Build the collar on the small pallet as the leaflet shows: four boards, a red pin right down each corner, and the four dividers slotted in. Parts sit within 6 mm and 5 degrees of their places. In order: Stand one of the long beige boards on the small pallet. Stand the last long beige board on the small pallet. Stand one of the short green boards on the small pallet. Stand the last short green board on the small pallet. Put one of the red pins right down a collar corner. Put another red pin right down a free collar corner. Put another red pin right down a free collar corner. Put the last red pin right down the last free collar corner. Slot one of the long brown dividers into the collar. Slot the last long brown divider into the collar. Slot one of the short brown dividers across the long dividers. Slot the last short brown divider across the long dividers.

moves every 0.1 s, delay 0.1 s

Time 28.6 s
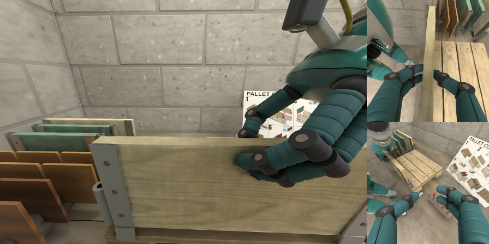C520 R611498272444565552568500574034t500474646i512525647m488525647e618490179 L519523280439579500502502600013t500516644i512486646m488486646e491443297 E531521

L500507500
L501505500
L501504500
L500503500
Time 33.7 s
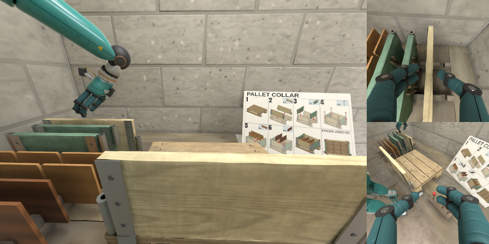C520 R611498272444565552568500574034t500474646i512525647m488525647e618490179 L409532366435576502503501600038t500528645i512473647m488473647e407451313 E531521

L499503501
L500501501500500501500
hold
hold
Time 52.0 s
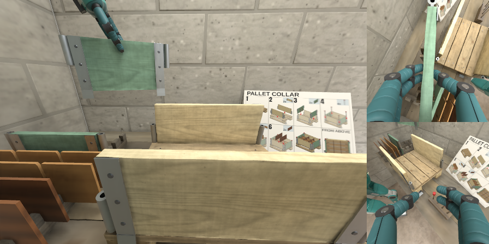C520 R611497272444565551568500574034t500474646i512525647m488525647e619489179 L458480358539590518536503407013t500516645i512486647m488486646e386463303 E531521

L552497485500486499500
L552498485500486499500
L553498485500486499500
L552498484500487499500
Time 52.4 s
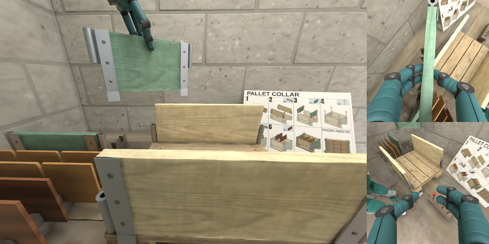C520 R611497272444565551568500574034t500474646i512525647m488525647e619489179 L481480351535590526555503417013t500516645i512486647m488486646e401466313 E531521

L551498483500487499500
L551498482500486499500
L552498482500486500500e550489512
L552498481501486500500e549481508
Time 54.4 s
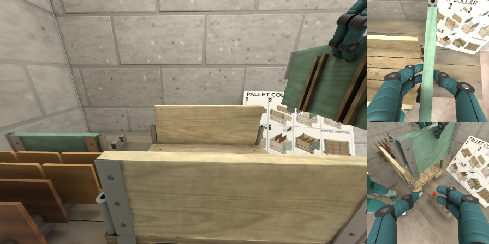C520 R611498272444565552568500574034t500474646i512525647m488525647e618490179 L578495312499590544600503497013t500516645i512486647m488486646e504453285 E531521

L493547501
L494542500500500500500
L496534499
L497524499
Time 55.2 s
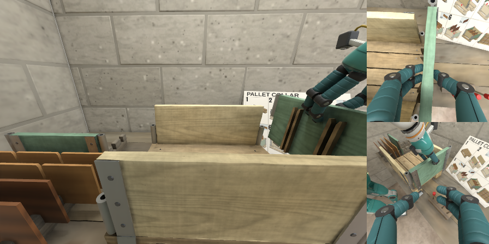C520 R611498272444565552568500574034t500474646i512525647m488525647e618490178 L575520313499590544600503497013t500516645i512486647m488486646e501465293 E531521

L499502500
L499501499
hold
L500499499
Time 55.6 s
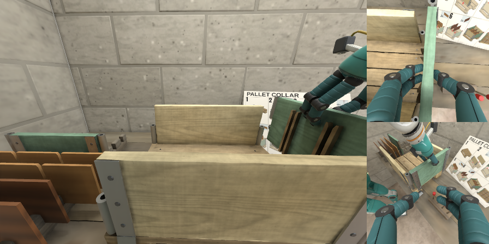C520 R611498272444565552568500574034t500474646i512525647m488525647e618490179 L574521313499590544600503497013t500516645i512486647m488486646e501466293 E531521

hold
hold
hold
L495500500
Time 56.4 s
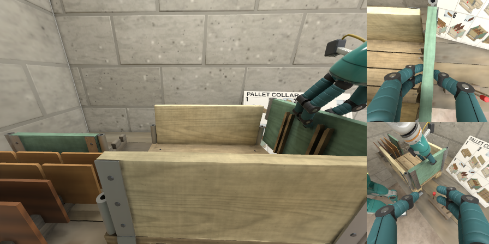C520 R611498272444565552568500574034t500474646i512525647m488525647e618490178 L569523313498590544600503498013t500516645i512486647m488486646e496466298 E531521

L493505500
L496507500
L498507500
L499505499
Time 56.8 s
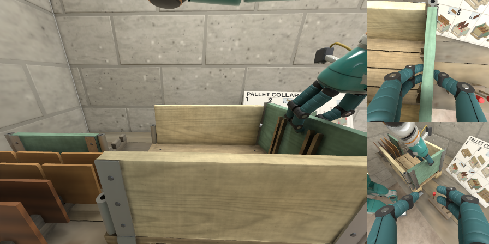C520 R611498272444565552568500574034t500474646i512525647m488525647e618490179 L567526313498590543600503498013t500516645i512486647m488486646e494468300 E531521

L500504499
L500503499
L500503500
hold
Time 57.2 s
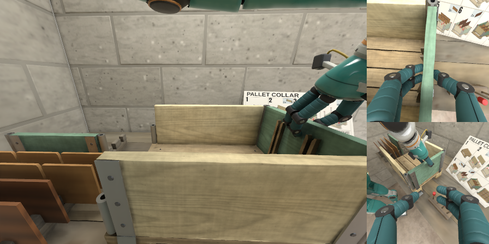C520 R611498272444565552568500574034t500474646i512525647m488525647e618490179 L567528313499590543600503498013t500516645i512486647m488486646e495469300 E531521

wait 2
L500501500t500483493i500515494m500514495
Lt500501500i500501500m500501500
Lt500502500i500499500m500499500
Lt500502500i500498500m500498500
Lt500502500i500497500m500497500
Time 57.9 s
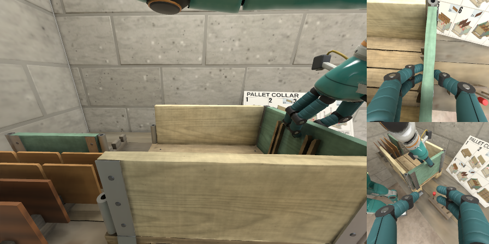C520 R611498272444565552568500574034t500474646i512525647m488525647e618490179 L567528313499590543600503498018t500519645i512484647m488484647e495470300 E531521

Lt500507500i500491500m500492500
Lt500509500i500489499m500490499
Li500492499
L500500500t500503500i500496500m500496500
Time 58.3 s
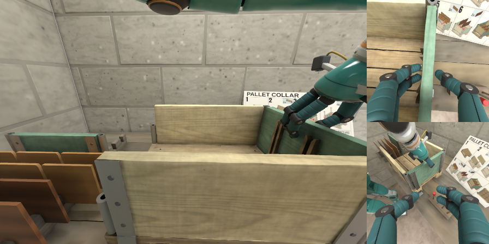C520 R611498272444565552568500574034t500474646i512525647m488525647e618490179 L567529313498590543600503498033t500526645i512475647m488476646e495470300 E531521

Li500499500
L500496500
L500489500
L500478500
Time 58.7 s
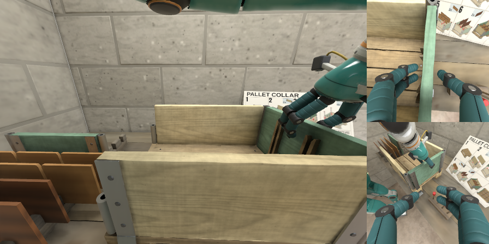C520 R611498272444565552568500574034t500474646i512525647m488525647e618490179 L567528313499590543600503498037t500528645i512473646m488473646e494468300 E531521

L500468500
L496462502500498500500
L488460508501495500500
L477468515502492501500
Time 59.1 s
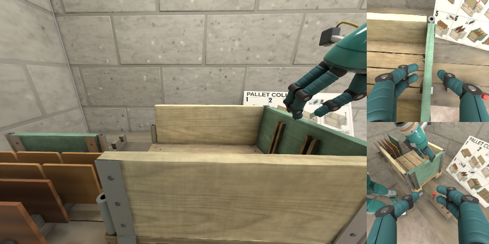C520 R611498272444564552568500574034t500474646i512525647m488525647e618490179 L566513314498590543600503500037t500528645i512473646m488473647e493460301 E531521

L466483522503489501500
L459496525503486501500e473488519
L457501527503485501500e472483516
L458501527503486501500e472487514
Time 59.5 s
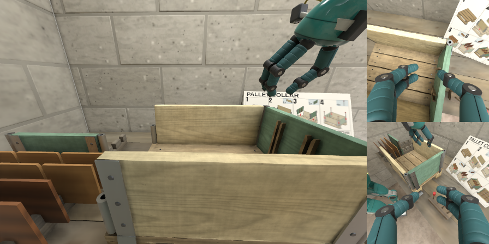C520 R611498272444565551568501574034t500474646i512525647m488525647e618490179 L550507324489588546598503518037t500528645i512473646m488473647e481453308 E531521

L458501526503486502500e472492513
L457503526503485502500e474490511
L457502527503485501500e473490510
L458500527503486501500
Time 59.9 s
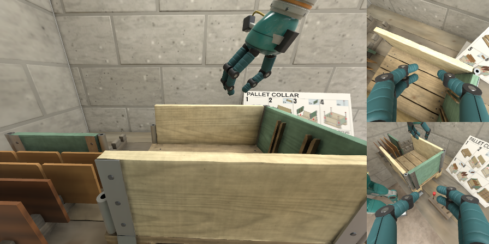C520 R611498272444565551568501574034t500474646i512525647m488525647e618490179 L531508336477586546592503539037t500528645i512473646m488473647e469449314 E531521

L458502526503486502500
L457502527503485502500
L458501527503485501500
L457502527504486501500
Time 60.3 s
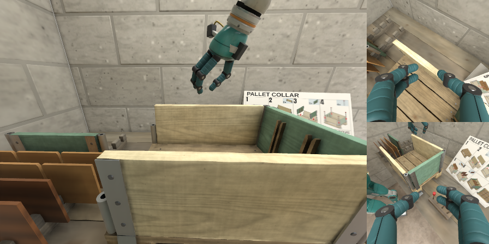C520 R611498272444564552568500574034t500474646i512525647m488525647e618490179 L512508347466583544581503558037t500528645i512473646m488473647e457449317 E531521

L457502527504486501500
L461501525503487501500
L467501521502488501500
L474501516502491501500
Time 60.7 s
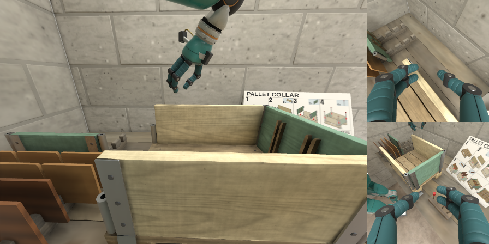C520 R611498272444564552568500574034t500474646i512525647m488525647e619490179 L495509359456581540568500574037t500528645i512473646m488473647e448450319 E531521

L483501511502494501500
L491500507501497501500
L496500503
L499500500
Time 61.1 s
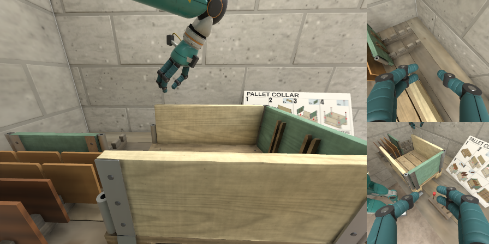C520 R611498272444565552568500574034t500474646i512525647m488525647e618490179 L488509363452579537561500579037t500528645i512473646m488473647e445451320 E531521

hold
hold
B500499503
B500498512
B500496525
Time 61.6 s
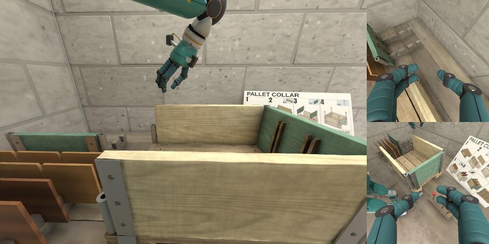C520 R611498272444565552568500574034t500474646i512525647m488525647e619490179 L488509363452579538562500579037t500528645i512473646m488473647e445451319 E531521

B501494539
B501492550
B501491559
B502490566
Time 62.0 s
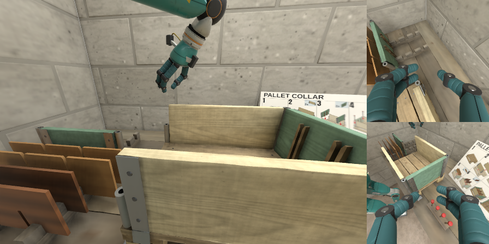C520 R611498272444565551568500574034t500474646i512525647m488525647e619490182 L488509363452579538562500579037t500528645i512473646m488473647e443451318 E531521

B502489571
B502489574
B502489575
B502489572
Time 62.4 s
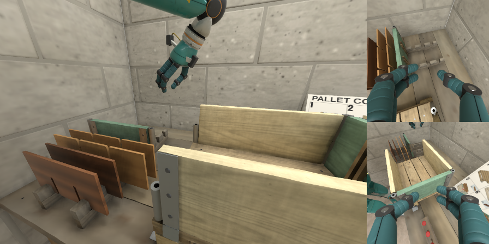C520 R611498272443565551568501574034t500474646i512525647m488525647e620490182 L488509363452579538562500579037t500528645i512473646m488473647e442451318 E531521

B501490567
B501491559
B501492550
B501494539
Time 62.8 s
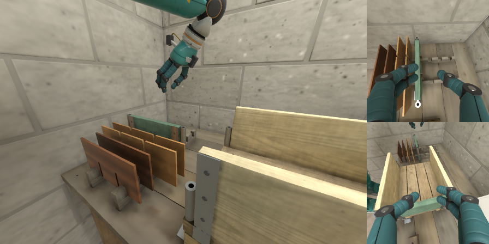C520 R611498272444565551568501574034t500474646i512525647m488525647e619490181 L488509363452579538562500579037t500528645i512473646m488473647e444451319 E531521

B501496526
B500498513
hold
hold
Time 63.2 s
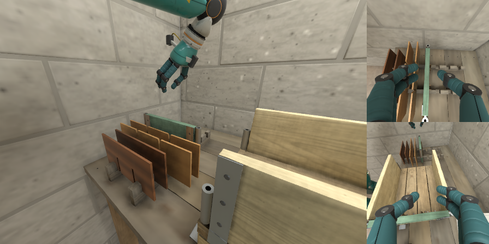C520 R611498272444565551568501574034t500474646i512525647m488525647e618490178 L488509363452579538562500579037t500528645i512473646m488473647e445451320 E531521

hold
hold
hold
hold
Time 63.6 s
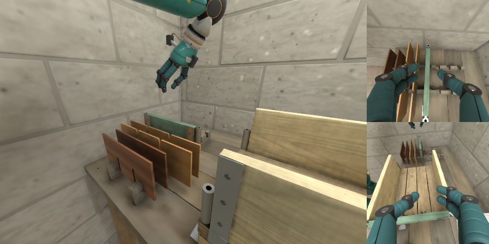C520 R611498272444565552568500574034t500474646i512525647m488525647e618490179 L488509363452579538562500579037t500528645i512473646m488473647e445451320 E531521

L500501500
L499508501
L499517502
L498528502501500501500
L498536502
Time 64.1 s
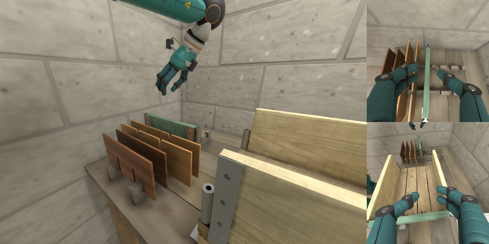C520 R611498272444565552568500574034t500474646i512525647m488525647e618490179 L487514364452579538562500579037t500528645i512473646m488473647e446454320 E531521

L498538502
L499534502
L500525501
L500516500
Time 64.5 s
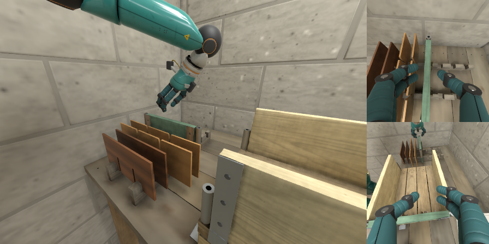C520 R611498272444565552568500574034t500474646i512525647m488525647e618490179 L487530364451578538561500579037t500528645i512473646m488473647e447462322 E531521

L500508500
L500504500
hold
hold
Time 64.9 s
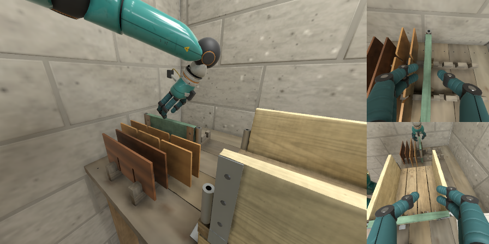C520 R611498272444565552568500574034t500474646i512525647m488525647e618490179 L487533364451579538561500579037t500528645i512473646m488473647e447463322 E531521

hold
L499510500t500495500i500505500m500505500
L499521500500499501500
L499527500i500505500m500505500
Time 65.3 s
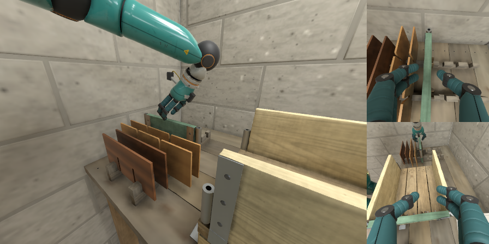C520 R611498272444565552568500574034t500474646i512525647m488525647e618490179 L486538364451578538561500579031t500524645i512476646m488476647e448466322 E531521

L500526500500500500500t500496500i500505500m500505500
L500519500t500496500i500505500m500505500
L500509500t500496500i500505500m500505500
L500503500t500496500i500505500m500505500
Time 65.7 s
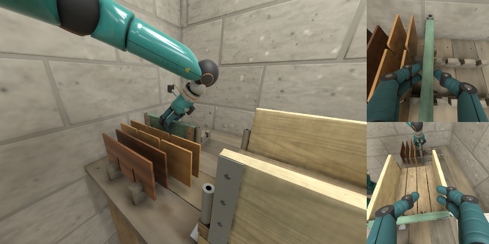C520 R611498272444565552568500574034t500474646i512525647m488525647e618490179 L486546364450578538561500579021t500520645i512482646m488482647e450471322 E531521

Lt500496500i500505500m500505500
Lt500498500i500502500m500501500
Lt500488495i500509496m500509496
Lt500476488i500518492m500518492
L500499500t500468481i500525487m500526487
L500491500m500525488
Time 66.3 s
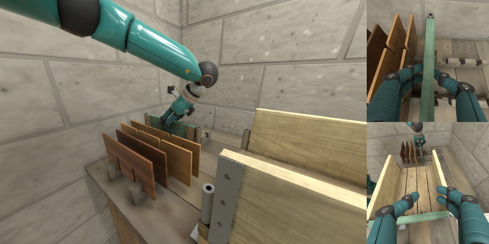C520 R611498272444565552568500574034t500474646i512525647m488525647e618490179 L486546364450578538561500579014t500516645i512485646m488485646e450471322 E531521

L501482500499500500500i500525488
L501470500499499501500t500470483m500525488
L501462499499499501500
L501452499
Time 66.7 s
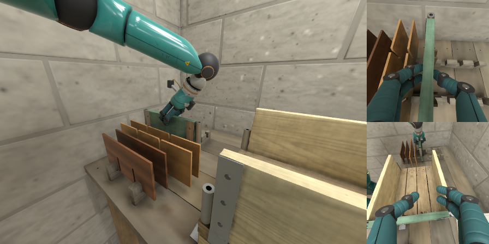C520 R611498272444565552568500574034t500474646i512525647m488525647e618490178 L486537364450578536560502580013t500516644i512485646m488485646e449465322 E531521

L501447500
L501446499
L501447498500502500500e497467494
L506458490500510500500e494465492
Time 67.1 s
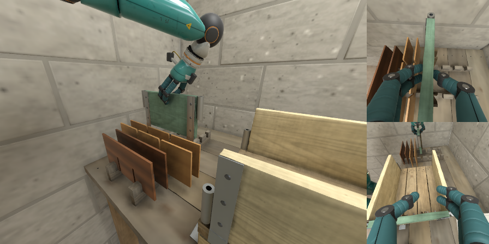C520 R611498272444565552568500574034t500474646i512525647m488525647e618490178 L487515364450579536561502580013t500516644i512485646m488485646e446452320 E531521

L512470482500519500500e489472493
L515485477500525501500e487483496
L516495476500527501500e486490497
L516499476499528500500e485494498
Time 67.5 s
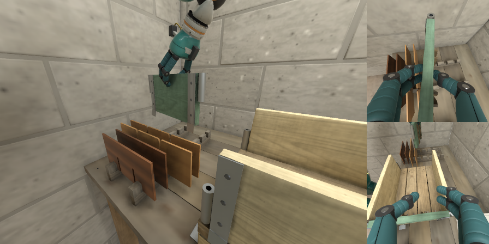C520 R611498272444565551568501574034t500474646i512525647m488525647e619490179 L492504357463578550582502558013t500516644i512485646m488485646e441443318 E531521

L516498476499528499500e485493497
L516500475500528500500
L516498476500528500500
L516499476499528500500
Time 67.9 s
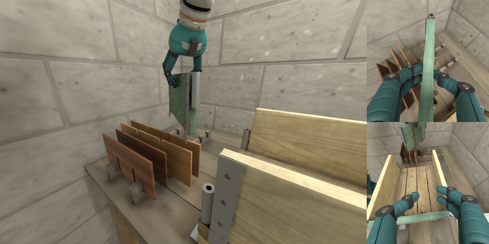C520 R611498272444564552568500574034t500474646i512525647m488525647e618490179 L500504346487578561598502518013t500516644i512485646m488485646e434441317 E531521

L515500476500527500500
L515499477500527500500
L516500477499528500500
L518503475499528500500
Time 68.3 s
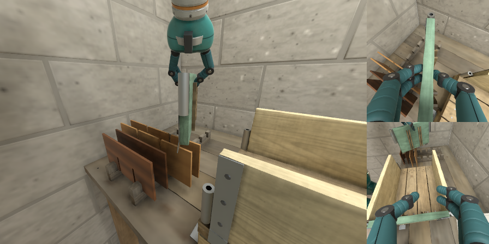C520 R611498272444564552568500574034t500474646i512525647m488525647e618490179 L507504336513578561597502476013t500516644i512485646m488485646e428441316 E531521

L519507474500526500500
L522516474500520500500
L523524476500513500500
L521525480500507500500
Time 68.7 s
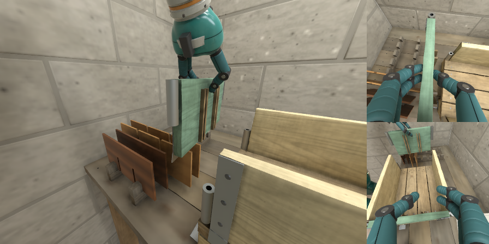C520 R611498272444565552568500574034t500474646i512525647m488525647e619490179 L517510325533579552583502444013t500516644i512485646m488485646e431446318 E531521

L516521485500503499500
L510515490
L507511493
L505506495
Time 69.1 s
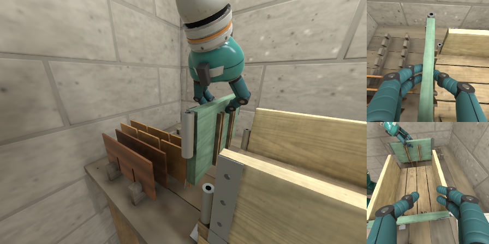C520 R611498272444565552568500574034t500474646i512525647m488525647e618490179 L523519319536578551581502441013t500516644i512485646m488485646e439451320 E531521

L503504496499501500500
L502502498
L501501498
L501500498
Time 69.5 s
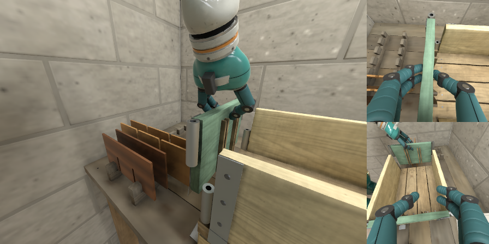C520 R611498272444565552568500574034t500474646i512525647m488525647e618490179 L524521317536579550580501440013t500516644i512485646m488485646e440452320 E531521

hold
L500499499
hold
L500499499
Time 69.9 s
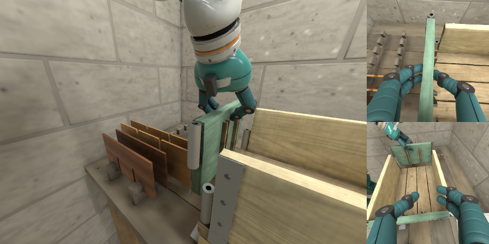C520 R611498272444565552568500574034t500474646i512525647m488525647e618490179 L525522317536579550580501440013t500516644i512485646m488485646e441452320 E531521

hold
hold
hold
L504500496501500500500
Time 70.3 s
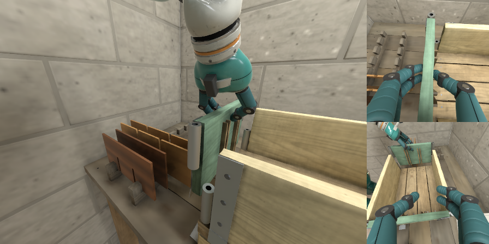C520 R611498272444565552568500574034t500474646i512525647m488525647e618490179 L525522317536579550580501440013t500516644i512485646m488485646e441452320 E531521

L509501492
L512502490
L511503491e517501499
L507506493e513502499
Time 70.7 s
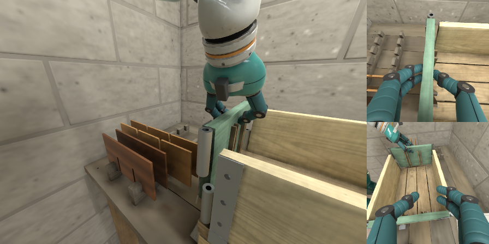C520 R611498272444565552568500574034t500474646i512525647m488525647e618490179 L529523313536578551580502440013t500516644i512485646m488485646e447453320 E531521

L503507496e508505500
L501507498e504505500
L500507500e503505500
L500505500e502504500
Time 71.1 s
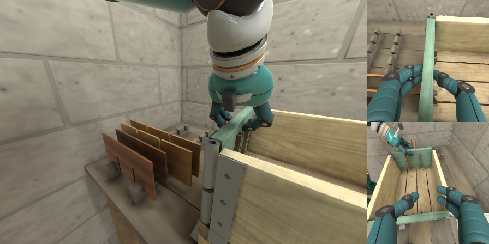C520 R611497272444565552568500574034t500474646i512525647m488525647e619490178 L530527313536578551580502440013t500516644i512485646m488485646e450455320 E531521

L499504499e502504500
L500501499e501501500
Le501500499
hold
